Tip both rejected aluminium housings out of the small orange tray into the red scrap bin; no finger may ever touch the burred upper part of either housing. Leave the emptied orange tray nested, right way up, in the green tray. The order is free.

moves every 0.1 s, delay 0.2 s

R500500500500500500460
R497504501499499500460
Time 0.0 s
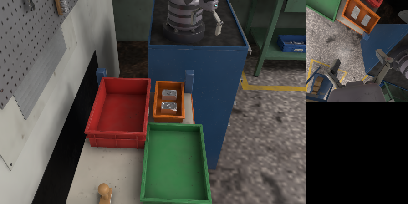C542 R543604455500600500432500574092

R492510502498496500460
R484520505496492501460
R477529508495489501460
R473535511494487501460
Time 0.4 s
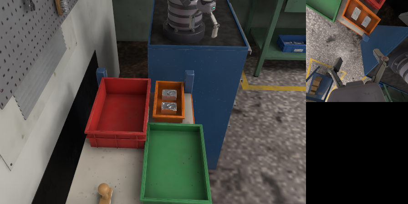C542 R541607455500600498429501571079

R471538512492486502460
R470540512492485503464
R469540513492485504500
R470540514492485504500
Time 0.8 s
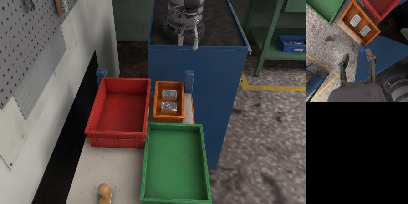C542 R529622460499599488417506555042

R470539514492485505500
R472539513491485505500
R473539513491485505500
R475538512491486505500
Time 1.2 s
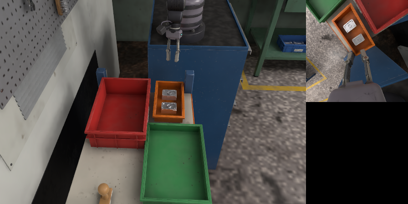C542 R517639465497597476406506535020

R477537511491486505500
R481532509492488505500
R486526507493491504500
R492516504496494502500
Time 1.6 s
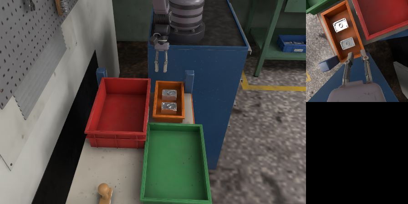C542 R506655470497593463401503513020

R497507502
hold
hold
R500501499
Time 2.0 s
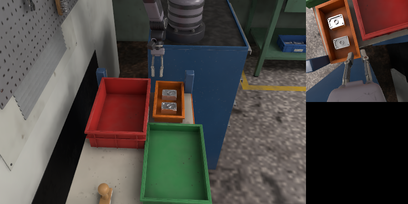C542 R503661471498591458400500506020

R501510496
R502519493
R502523494
R501522497
